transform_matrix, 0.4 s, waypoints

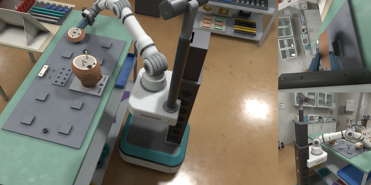R 655 -284 81, 34 89 -31, -12 -28 -95, 25. Base. Camera -98 1051 1293, 14 -59 -79, -96 -26 3
matrix: 0.932 -0.121 0.342 0.655 -0.362 -0.284 0.888 -0.284 -0.010 -0.951 -0.308 0.081; gripper: 0.025
base: 0.000 0.000 0.000

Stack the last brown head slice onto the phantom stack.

matrix: 0.933 -0.086 0.349 0.654 -0.359 -0.193 0.913 -0.288 -0.011 -0.977 -0.211 0.111; gripper: 0.015
